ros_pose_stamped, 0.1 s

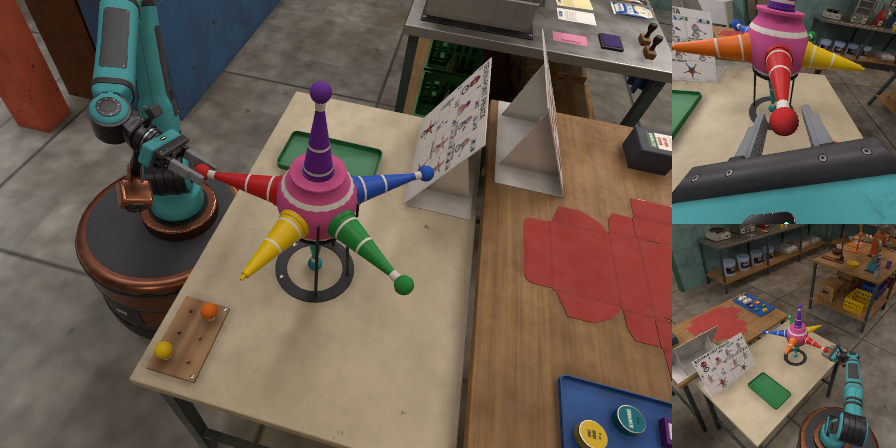R 171 -396 254, 71 -62 -32, -52 -78 35, 48. Base. Camera 179 -1126 928, 25 59 -77, 94 -33 6
pose: {position: {x: 0.1715, y: -0.3956, z: 0.2538}, orientation: {x: 0.801, y: -0.139, z: 0.498, w: 0.302}}
gripper: {position: 0.0481}
base: {forward: 0.0000, left: 0.0000, turn_left: 0.000}

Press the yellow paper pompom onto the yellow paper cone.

pose: {position: {x: 0.1597, y: -0.3863, z: 0.2588}, orientation: {x: 0.801, y: -0.139, z: 0.498, w: 0.302}}
base: {forward: 0.0000, left: 0.0001, turn_left: 0.000}
